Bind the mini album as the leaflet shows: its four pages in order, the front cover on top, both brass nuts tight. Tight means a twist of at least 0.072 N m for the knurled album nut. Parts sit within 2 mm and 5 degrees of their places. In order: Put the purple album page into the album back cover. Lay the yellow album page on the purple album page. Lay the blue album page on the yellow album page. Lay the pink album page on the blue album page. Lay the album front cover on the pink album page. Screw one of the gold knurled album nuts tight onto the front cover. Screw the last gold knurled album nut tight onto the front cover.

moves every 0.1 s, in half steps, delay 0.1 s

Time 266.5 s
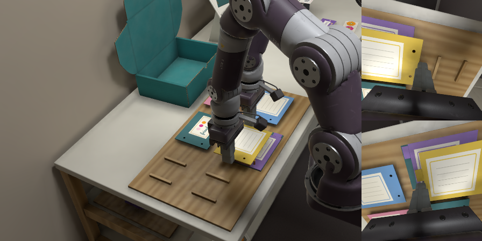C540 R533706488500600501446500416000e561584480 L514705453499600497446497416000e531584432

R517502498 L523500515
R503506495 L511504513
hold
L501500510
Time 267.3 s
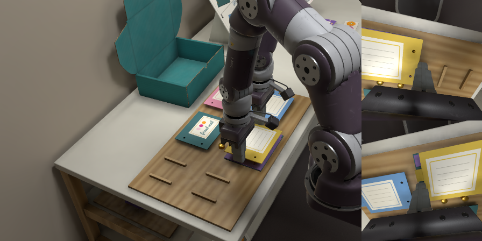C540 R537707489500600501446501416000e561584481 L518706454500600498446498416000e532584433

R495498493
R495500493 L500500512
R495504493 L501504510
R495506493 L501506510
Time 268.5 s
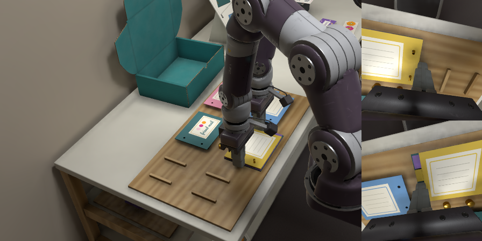C540 R537712489501600501445501417000e558588482 L517711454500600498445498417000e530589436

hold
R502498497 L501496503
R506496501 L499494497
R506486501 L500484496
R505476503 L502476497
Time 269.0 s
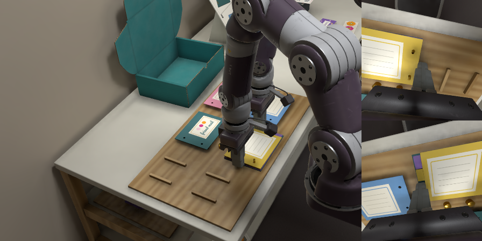C540 R537711489500600500445500417000e559587482 L517710454500600499445499417000e530587434

R506472506 L504472505
R511476513 L507474516
R522484531 L518482533
R534490551 L526490551
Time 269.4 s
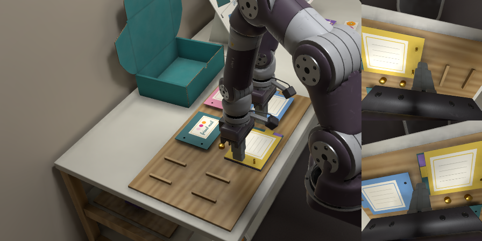C540 R540707492500600500445500417000e563584484 L519705457500600500445500417000e533584434

R546496569 L538496572502500501500
R554498585500500500500 L548500586
R561498591 L550500594503500499500
R563498592500500500500 L550498594
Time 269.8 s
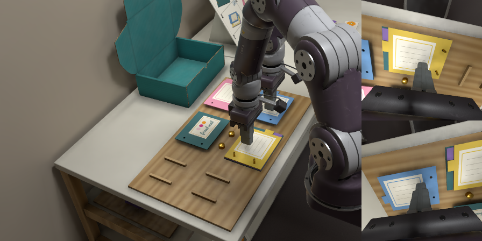C540 R550706509499600499445499417000e570583496 L527705474499600500445500417000e540587442

R560498586 L549498589
R553500578 L544500582503500499500
R543500563503500499500 L535500565
R530498544 L525500546503498499500
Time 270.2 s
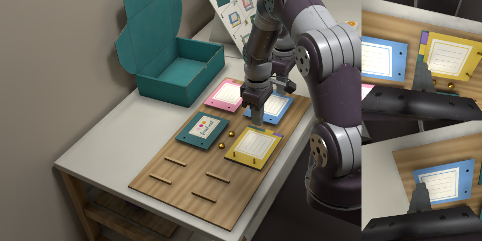C540 R561706525499600498445498417000e578583506 L536705491499600500445500416000e546593449

R515498522 L512498523
R506498506 L504498505503500499500
hold
hold
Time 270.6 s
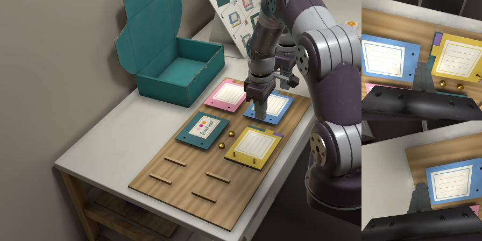C540 R563706528499600499445498417000e579584508 L538705494500600502445501416000e547594450

hold
hold
R499498497
L498498495
hold
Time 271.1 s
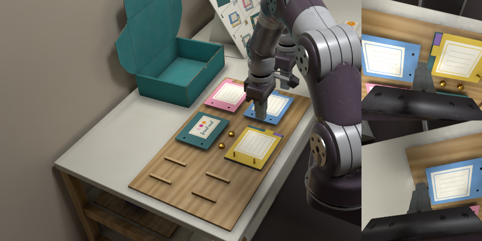C540 R563706528499600499445499417000e579584508 L538705494500600502445501416000e547594450

R499498497
L501500498
hold
R499502497 L501504498
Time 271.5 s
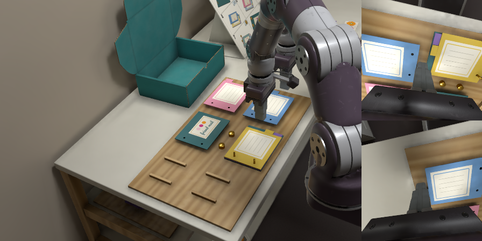C540 R562706527499600499445499417000e579584508 L538705494500600502445501416000e547594450

R497510494503498499500 L501512498498500499500
R497520494 L501520498
R498524495 L501524498498500499500
R500520496 L501522498
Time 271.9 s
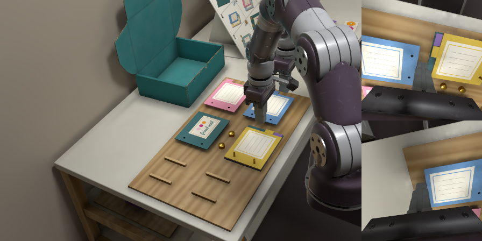C540 R562710527500600500446500416000e577586509 L538709494500600500445500416000e547597452

R501512494 L503514502
R498506492 L505506503
R494500490 L506502506
R494500490
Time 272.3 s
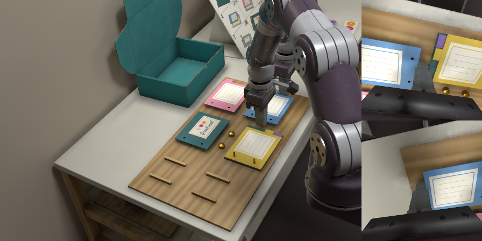C540 R562712526500600500446500416000e576588509 L538711494500600500445500416000e547598453

R496500491 L503498506
hold
hold
R497492489 L505492507
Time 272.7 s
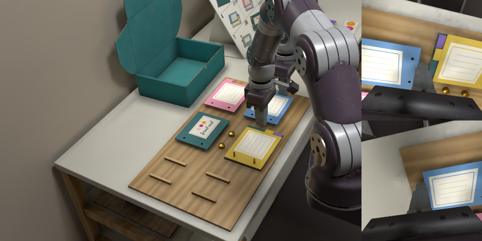C540 R561712526500600501446501416000e575588509 L538711494500600499446499416000e547599454

R497482489 L505482507
R494472485 L503472504
R492470477497500501500 L499466497
R486474463 L495470481
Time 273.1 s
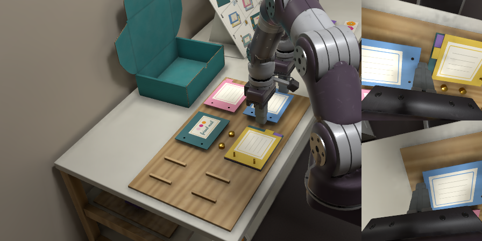C540 R561708525500600501446501416000e577584506 L538708493499600499446498416000e547596452

R482482446e485482473 L487476465e497482485
R473490430 L479486447
R467496415 L472490434
R463500406 L468494425
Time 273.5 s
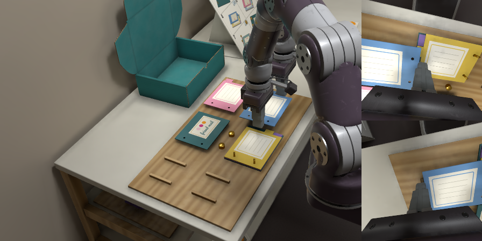C540 R557706516501600501446501416000e574581501 L534705484500600499445499416000e545591447

R460498402496502503500 L466494421503502499500
R461498401 L467494420
R460496402 L469494421
R463496411 L471496429
